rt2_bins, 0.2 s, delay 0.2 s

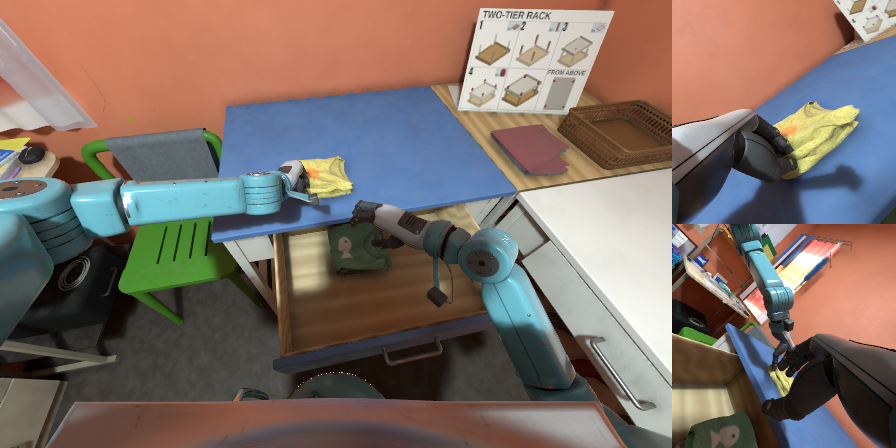R 444 -64 864, 37 42 -83, 48 68 55, 48, tips 15 15 125, 21 78 126, 4 79 125. L 610 83 812, 25 -21 -94, -97 -4 -25, 0, tips 17 -41 123, 22 -55 125, 4 -53 124. Base. Head 0 55. Camera 165 0 1290, 57 0 -82, 0 -100 0

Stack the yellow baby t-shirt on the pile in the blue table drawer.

0 134 135 126 124 130 135 125 128 128 128 128 128 128 128 128 128 113 138 128 128 125 128 255 128 128 128 128 128 128 128 128 128 128 128 128 128 128
